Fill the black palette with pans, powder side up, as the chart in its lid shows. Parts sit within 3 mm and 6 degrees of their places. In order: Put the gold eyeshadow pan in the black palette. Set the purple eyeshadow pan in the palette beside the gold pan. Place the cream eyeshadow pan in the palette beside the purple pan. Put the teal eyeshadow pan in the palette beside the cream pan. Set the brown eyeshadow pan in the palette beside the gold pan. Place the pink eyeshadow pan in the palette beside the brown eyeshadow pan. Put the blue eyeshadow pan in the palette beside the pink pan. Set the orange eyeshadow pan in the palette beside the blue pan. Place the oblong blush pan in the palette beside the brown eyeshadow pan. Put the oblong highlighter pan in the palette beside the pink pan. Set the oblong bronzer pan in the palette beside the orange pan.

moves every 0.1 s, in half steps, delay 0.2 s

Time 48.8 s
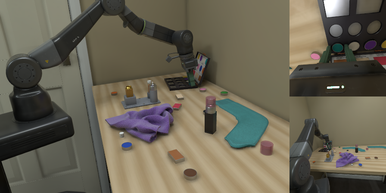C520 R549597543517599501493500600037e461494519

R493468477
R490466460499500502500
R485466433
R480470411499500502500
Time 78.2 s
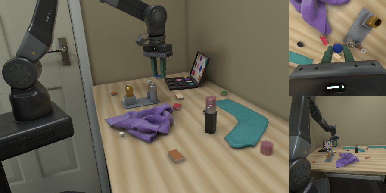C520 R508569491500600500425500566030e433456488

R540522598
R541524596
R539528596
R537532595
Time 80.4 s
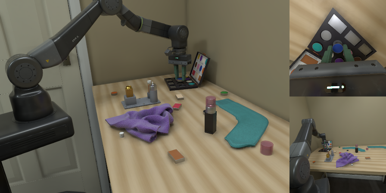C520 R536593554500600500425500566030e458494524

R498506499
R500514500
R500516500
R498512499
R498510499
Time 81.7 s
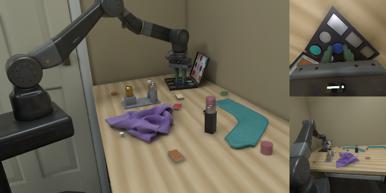C520 R536598554500600500425499566030e459496525

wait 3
R496486498499500497500
R492472498
R478462496
R460460490
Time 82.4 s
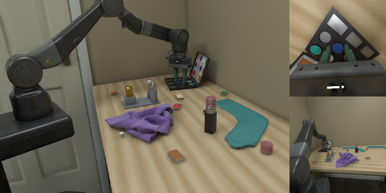C520 R536597554500600500425500566037e459495525

R433466487500498500500
R411476483
R399484479500496500500
R396490476
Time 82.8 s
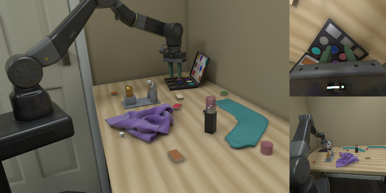C520 R527589553501600500424501565037e452484522

R396494478499498502500
R396496478499496502500
R396496478
R396498476500498500500
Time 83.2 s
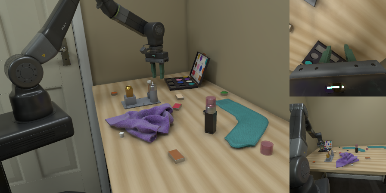C520 R505587548501600500423501564037e438470519

R396500476500496500500
R396500478
R397502479499498502500
R398504477499496502500
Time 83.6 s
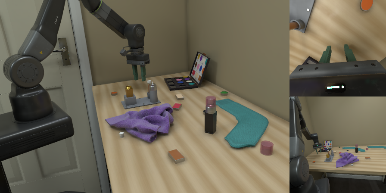C520 R479587543501600500421501561037e422457514

R405510478
R414516480500498500500
R442520488
R470520493
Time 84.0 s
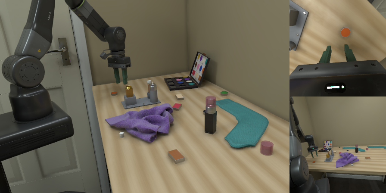C520 R459588539501600500420501560037e413453513

R488514497
hold
hold
hold
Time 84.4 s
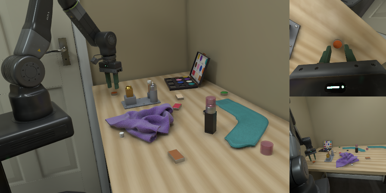C520 R451592537501600500420501559037e411453514

hold
hold
R501500498
hold
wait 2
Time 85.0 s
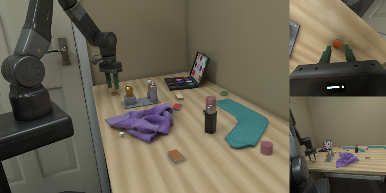C520 R451592537501600500420501559037e411453514

R501516498501498503504
R499534497
R499532497
R499520497
R498510499
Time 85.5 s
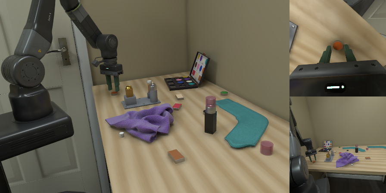C520 R451596537500600500419500559037e414455517

hold
hold
R501498498
hold
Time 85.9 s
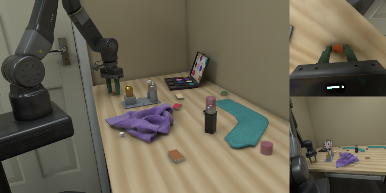C520 R451599537500600500419500559041e416457519

hold
hold
R498498499500500500486
hold
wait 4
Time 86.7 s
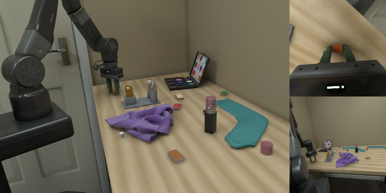C520 R451599537500600500419500559031e416457519

R501492498
R503480499500500500496
R515466500
R535454501501502498500
R561452502
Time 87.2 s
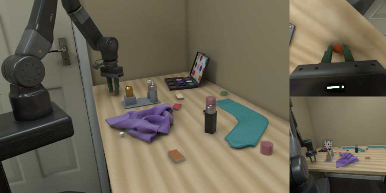C520 R452597537500600500419500559030e415456518

R583462506500502500500
R596472507498504499500
R600480507498504499500
R600486507
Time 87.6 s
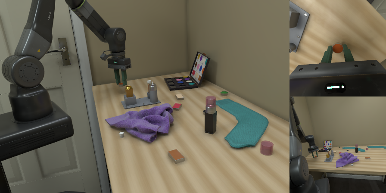C520 R464588538500600500420500560030e417454512

R601490505500502500500
R601494505501504498500
R602498508501504498500
R602500508501504498500
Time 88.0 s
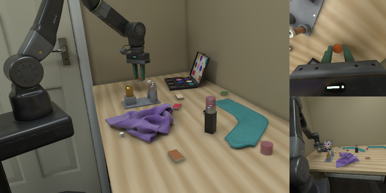C520 R487584540499600500421500561030e428460513

R600504507
R600508507501502498500
R600512507500504500500
R594518506
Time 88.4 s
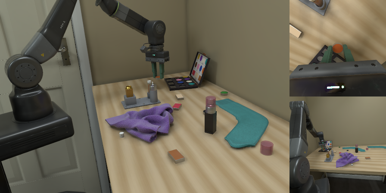C520 R510585541500600500423500564030e441470515

R586524505501502498500
R565526504
R536526504501502498500
R513518501
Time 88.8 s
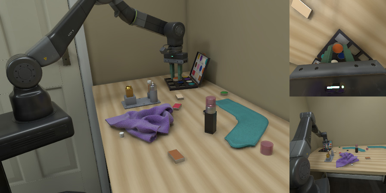C520 R532589542499600500424500565030e455485517

R502506501
hold
hold
R498498499
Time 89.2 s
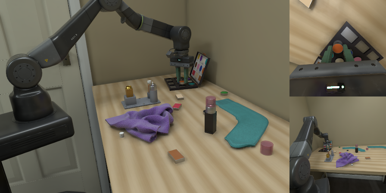C520 R537593543500600500425500566030e459490518

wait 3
R496498500
hold
hold
R498498499
hold
R498506499
R500514500
R500516500498500499500
